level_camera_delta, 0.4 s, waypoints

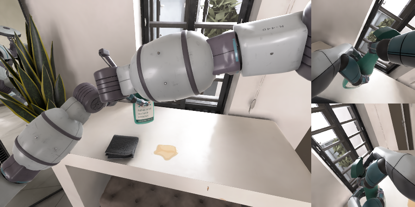R -50 240 613, -17 48 86, 95 -17 28, 24, tips 23 26 153, 22 87 154, 9 54 83. L -59 352 619, 82 53 22, 27 -1 -96, 45, tips 22 -24 153, 30 -88 155, 6 -90 154. Camera 1334, 0 52 86, 100 0 0

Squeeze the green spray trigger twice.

R501499500501500499495t500499500i500501500m500500503 L499500500500500500485t502475494i500516497m500509498
